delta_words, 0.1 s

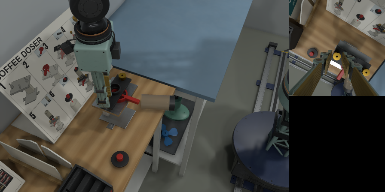R -125 652 546, 0 100 0, 4 0 100, 34. Camera 1629, 0 77 64, 100 0 0

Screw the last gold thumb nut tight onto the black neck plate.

R up 1 cw 1 close 19
